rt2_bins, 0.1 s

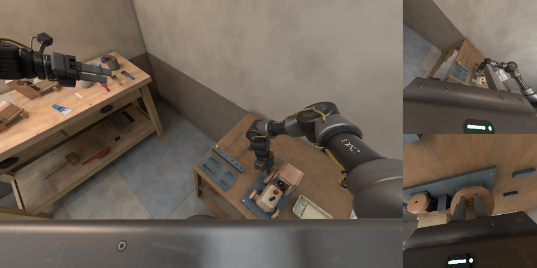R 409 -354 849, -35 -37 -86, 73 -69 0, 18. L 557 316 1334, 44 -75 -50, -43 -66 61, 70. Base. Head 0 55. Camera 122 0 1622, 57 0 -82, 0 -100 0

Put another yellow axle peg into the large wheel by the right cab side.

0 128 128 128 128 128 128 194 128 128 128 128 128 128 93 128 128 128 128 128
